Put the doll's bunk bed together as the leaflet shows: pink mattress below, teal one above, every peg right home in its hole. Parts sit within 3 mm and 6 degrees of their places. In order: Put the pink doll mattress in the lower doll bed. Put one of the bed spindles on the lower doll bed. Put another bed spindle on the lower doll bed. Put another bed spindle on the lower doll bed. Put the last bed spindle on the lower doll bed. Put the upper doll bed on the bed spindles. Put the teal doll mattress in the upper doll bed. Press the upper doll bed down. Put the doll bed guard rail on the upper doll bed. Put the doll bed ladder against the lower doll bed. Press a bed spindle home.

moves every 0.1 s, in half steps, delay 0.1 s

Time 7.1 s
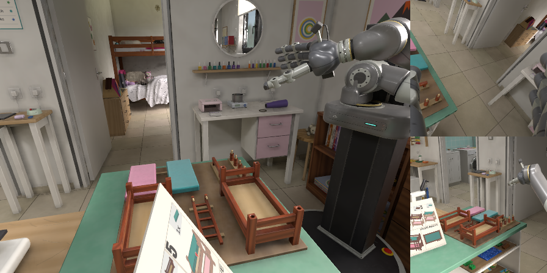C521 R557517438422529556544461581152t500408676i530590678m500590678r470590678e696543382

hold
B502500496
B508500485
B516500470
R494502501 B523499456
B528499444
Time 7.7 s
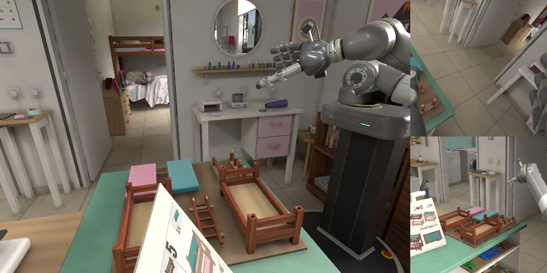C521 R551517443426529561549461578152t500408676i530590678m500590678r470590678e689543379

B533498436
B536498430
B537497429
B536497430
B534498436
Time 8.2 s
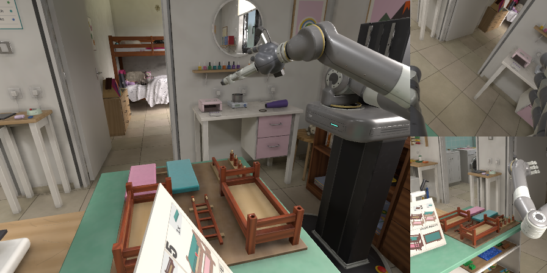C521 R531517463442529576565461565152t500408676i530590678m500590678r470590678e648543368

B530498444
B525499452
B518499466
B510499480
hold
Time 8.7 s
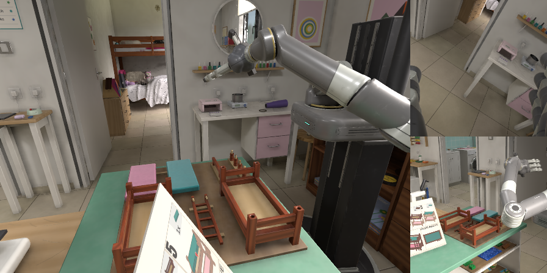C521 R517518484459529586577461550152t500408676i530590678m500590678r470590678e613543367

R502498497
hold
hold
hold
hold
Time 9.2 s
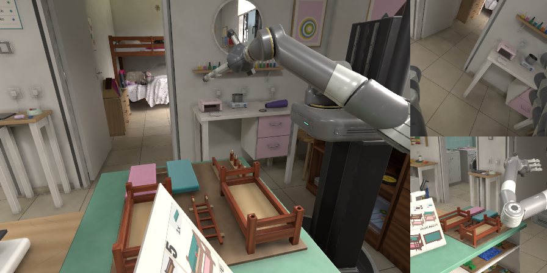C521 R517517484459529587578461550152t500408676i530590678m500590678r470590678e612543367

hold
R493494503504500498500t500502500i500498500m500498500r500498500 B500500500
R485484505507498493500t500511500i500489500m500489500r500489500
R472472511512496489500t500512500i500488500m500488500r500488500
R462460516519494484500t500510499i500489499m500489499r500489499
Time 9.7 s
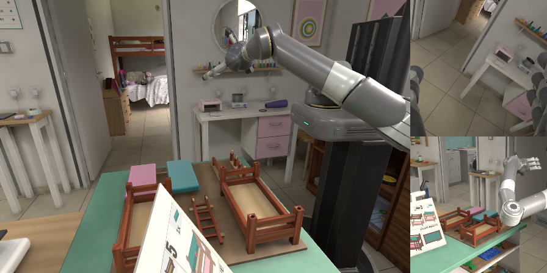C521 R515515485459527587576456549146t500414677i530583679m500583679r470583679e610542367

R452450517524494480500t500508499i500490499m500490499r500490499
R444446517525492478500t500507500i500489500m500489500r500489500
R439452519525490475500t500506500i500495500m500495500r500495500
R437462517525486475500t500507500i500495500m500495500r500495500
R432474512522482476500t500507500i500496500m500496500r500496500
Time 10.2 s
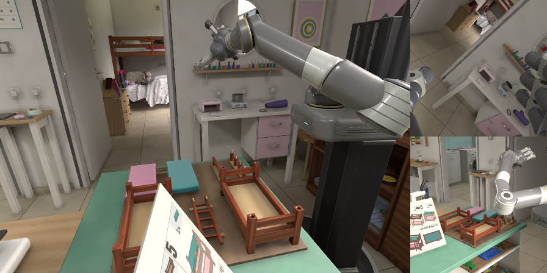C521 R500502490458517589560432542120t500425676i530569678m500569678r470569678e597532367

R428488507518480476500t500501500
R422496504513476475500i500498500m500498500r500498500
R421502502513474475500t500503499
R425512500510474476500t500506500i500496500m500496500r500496500
R428524498506472475500t500515501i500492501m500492501r500492501
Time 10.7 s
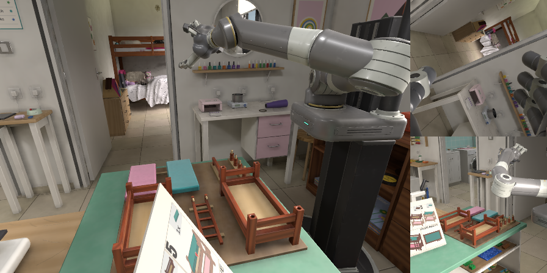C521 R479499491444516582533414539113t500430676i530566678m500566678r470566678e590512370

R434538492503470476500t500502500i500499500m500499500r500499500
R441548489499472478500t500498500i500503500m500503500r500503500
R443552486497472479500t500495499e494380562
R444552484495472478500e490378576
R453554485494474480500e490376592
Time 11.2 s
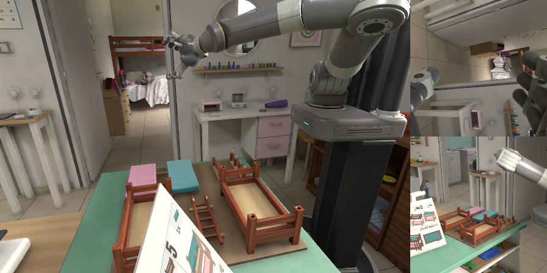C521 R461511488431529566503410542109t500433676i530565678m500565678r470565678e587481381

R458554481493474481500
R459558475491472480500
R463566468488472481500e481402625
R468568464486472482500e479416628
R476560464487474483500e478436618
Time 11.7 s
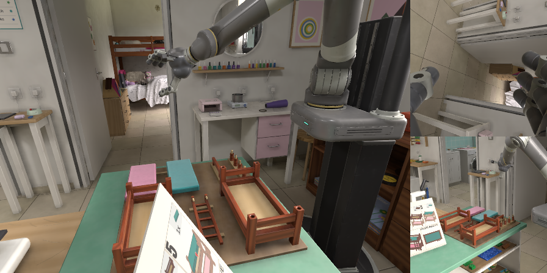C521 R449527482424546546477414546109t500433676i530565678m500565678r470565678e582454407

R481554462486476484500e478452607
R484550464487480487500e477464597
R487546468489482488500e478474585
R487542471489482488500e478482576
R490540470489482488500
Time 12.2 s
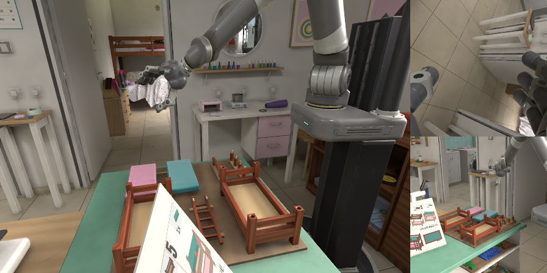C521 R444542473424559527457423547109t500433676i530565678m500565678r470565678e575443432

R490538470487484490500
R491536469489484491500
R494536468489484491500
R495534466487484490500
R496534465487484490500
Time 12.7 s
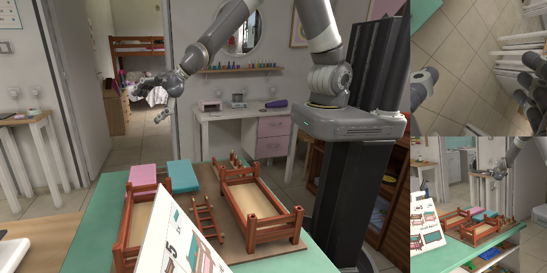C521 R441552465427567511444431547109t500433676i530565678m500565678r470565678e569442448

R497536460487484490500
R498534458486484492500
R498534458486484492500
R498538454486482489500
R498544447482480487500
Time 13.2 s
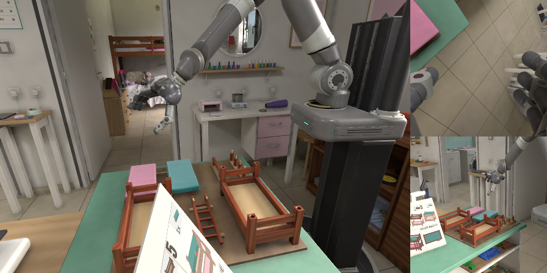C521 R440561454432573493432441545109t500433676i530565678m500565678r470565678e562444464

R497546444480478487500
R496544439480474487500
R497542432478470486500e454556577
R499538429476470485500e453560572
R501532430475470487500e454566566
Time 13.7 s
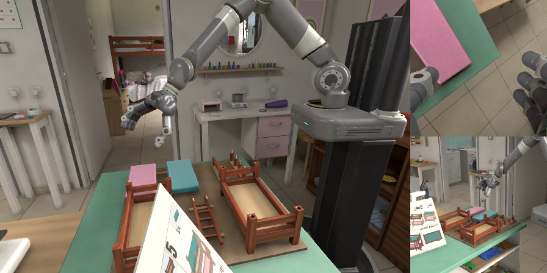C521 R439572437446577466417458536109t500433676i530565678m500565678r470565678e551455483

R501526434477470488500e455570557
R500524436477468488500e454574547
R501520442479468489500
R501518449479468489500
R500514458480466490500
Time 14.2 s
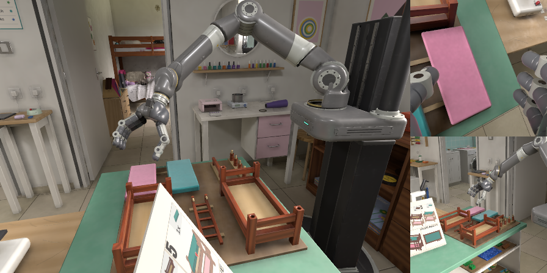C521 R439578420468573440405473517110t500433676i530565678m500565678r470565678e539472495

R498510468484466492500
R498508480485464493500
R497508489487464494500
R494510506492464495500
R493508519496466495500
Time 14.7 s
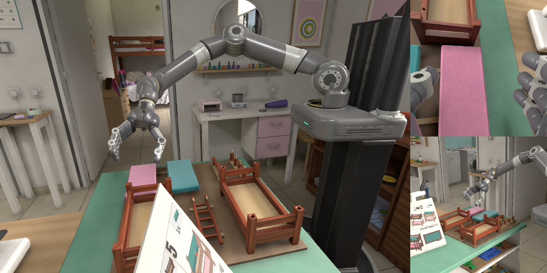C521 R439580415496565424403479487110t500433676i530565678m500565678r470565678e528492496

R493508526498468496500
R495508527498472499500
R496508521500480500500
R500502512500488500500
R500500504
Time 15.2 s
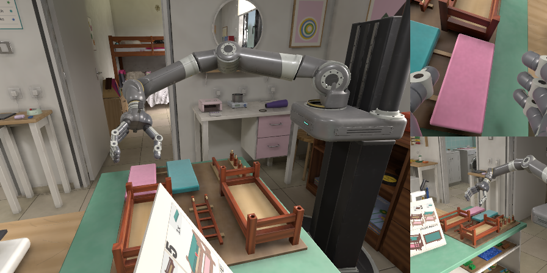C521 R438582421516564425409480464110t500433676i530565678m500565678r470565678e521508488

hold
hold
hold
R505508496
R507520493
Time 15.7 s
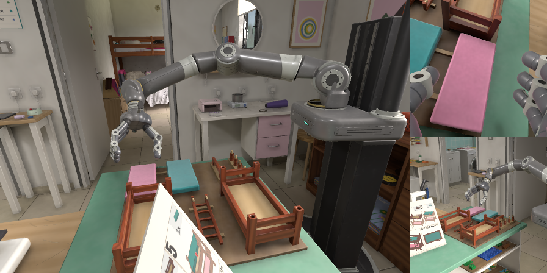C521 R438582421517564425409480463110t500433676i530565678m500565678r470565678e520510487

R509532489
R510540487
R510546487500502500500
R508548491
R505538496
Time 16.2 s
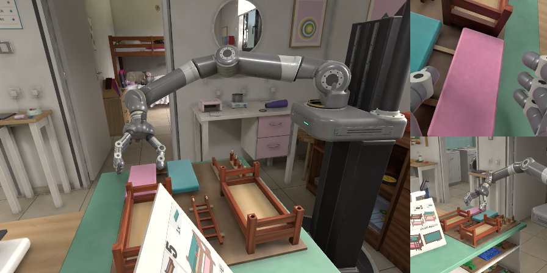C521 R441592418516564425409481463110t500433676i530565678m500565678r470565678e520512488

R501526498
R500516500
R500512500
hold
hold
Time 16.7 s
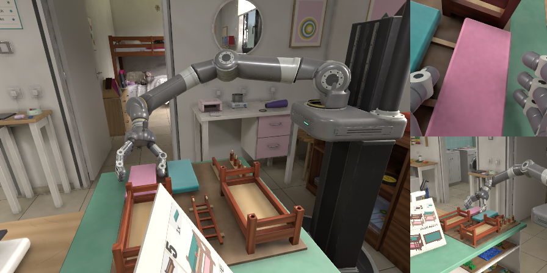C521 R441598418516564425409480463110t500433676i530565678m500565678r470565678e519516488

hold
hold
Rt500507500r500490500
Rr500486501
Rr500486501
Rr500487500
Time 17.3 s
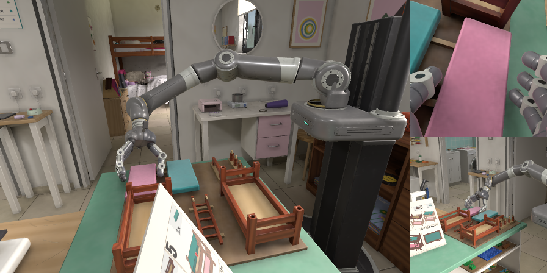C521 R441598418516564425409480464104t500438676i530565678m500565678r470556679e519516487

Rr500487499
Rr500487499
Rt500502500r500487499
Rt500505500r500487499
Rt500509499r500487498
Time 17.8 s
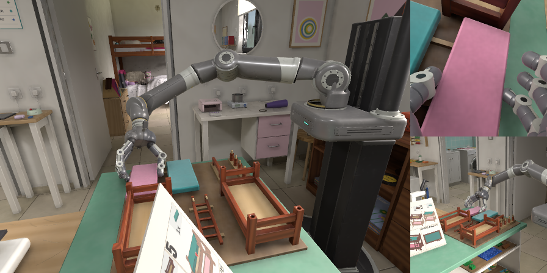C521 R441598418516564425409480464105t500437676i530565678m500565678r470546679e519516487

Rt500511499r500487498
Rt500513499
Rt500515500
hold
R500494500
R503488499
R507474500
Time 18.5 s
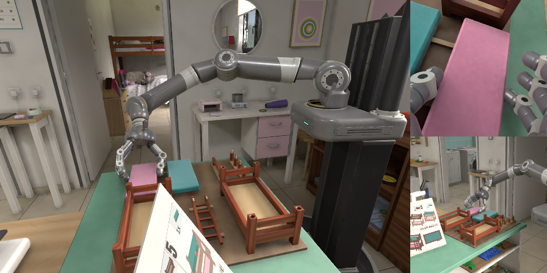C521 R441597418516564425409480464102t500440675i530565678m500565678r470547678e520516488

R515464502501498498500
R528450508
R545442511502498497500
R560436514503496495500
R571438511503494495500
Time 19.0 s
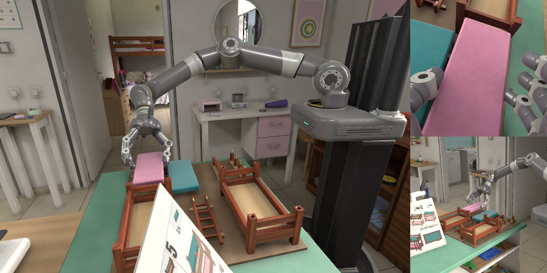C521 R449585420518565426409482462102t500440675i530565678m500565678r470548678e523503493

R577446498505494496500e541424528
R581456487505494496500
R585470470505494496500
R587482455507494497500
R588490446507494497500
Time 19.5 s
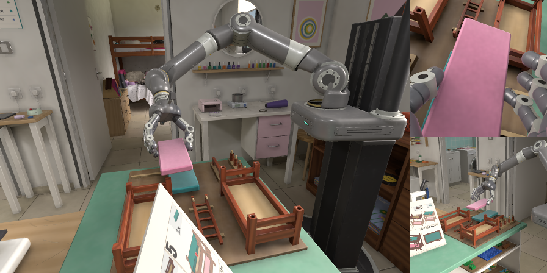C521 R471574416523568430410487458102t500440675i530565678m500565678r470548679e535482499

R586492445507494497500
R586492445506496499500
R585492442503498502500
R586490441501500503500
R584492441501502503500
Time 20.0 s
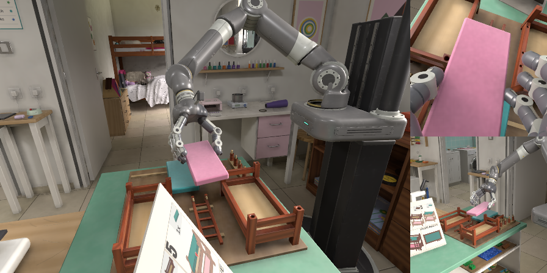C521 R495572400524571434412489455102t500440675i530565678m500565678r470548679e543468494

R583492443500504504500
R584490441499504506500
R584492441500504504500
R578494443500504504500
R565498453500502504500
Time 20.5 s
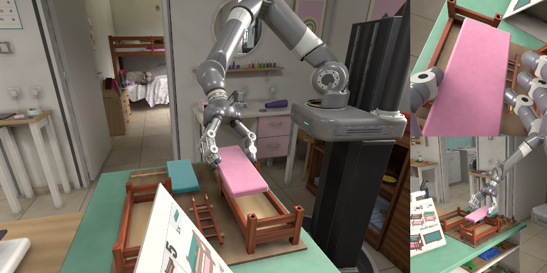C521 R518570384519572434410485458102t500440675i530565678m500565678r470548679e552457490

R550500465498502503500
R530502479
R515502488
R505502496500500500500
hold
